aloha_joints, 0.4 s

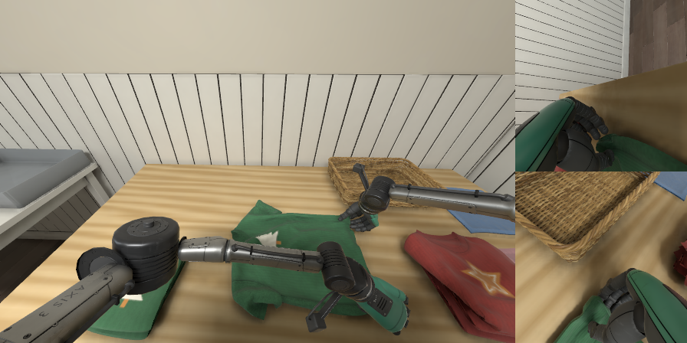R joints 103 59 -122 96 66 -57 135, 553 -320 31, 25 43 -87, 21 -90 -38, 23, tips 15 28 125, 21 65 125, 4 66 125, -12 68 122, -28 68 109. L joints 71 -1 -97 92 69 -38 -53, 292 -277 31, 38 -37 -85, 70 71 1, 22, tips 15 -28 124, 21 -66 125, 4 -65 125, -13 -66 122, -28 -68 109. Torso joints 257. Base. Head 0 29. Camera 141 0 527, 82 0 -57, 0 -100 0
[1.238, -0.018, -1.689, 1.597, 1.210, -0.668, -0.924, 0.23, 0.015, -0.028, 0.124, 0.021, -0.066, 0.125, 0.004, -0.065, 0.125, -0.013, -0.066, 0.122, -0.028, -0.068, 0.109, 1.806, 1.034, -2.133, 1.683, 1.158, -1.004, 2.359, 0.24, 0.015, 0.028, 0.125, 0.021, 0.065, 0.125, 0.004, 0.066, 0.125, -0.012, 0.068, 0.122, -0.028, 0.068, 0.109, 0.257, 0.000, 0.000, 0.000, -0.001, 0.498]

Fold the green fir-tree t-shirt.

[1.240, -0.028, -1.686, 1.595, 1.205, -0.673, -0.915, 0.28, 0.015, -0.026, 0.124, 0.021, -0.068, 0.125, 0.004, -0.067, 0.125, -0.013, -0.068, 0.122, -0.027, -0.070, 0.109, 1.810, 1.045, -2.130, 1.682, 1.163, -1.005, 2.343, 0.29, 0.015, 0.026, 0.125, 0.021, 0.067, 0.125, 0.004, 0.068, 0.125, -0.012, 0.068, 0.122, -0.028, 0.070, 0.109, 0.257, 0.000, 0.000, 0.000, -0.001, 0.499]
